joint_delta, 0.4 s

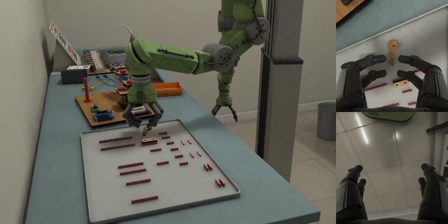R joints 92 2 -12 71 160 72 60, 71 -458 519, 0 0 -100, 99 13 0, 126, tips 18 -74 147, 18 74 147, -18 74 147, -18 -74 147. L joints 33 -19 68 58 128 137 92, 415 414 852, -1 0 -100, -100 5 1, 22, tips 19 19 131, 18 -19 131, -18 -19 130, -18 19 131. Torso joints 702. Base. Camera 246 1480 1314, 8 -93 -36, -100 -7 -3

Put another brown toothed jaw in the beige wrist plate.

Rt500500500i500500500m500500500r500500500 L502515446513538453536501t500501500i500501500m500500500r500500500 B500500500
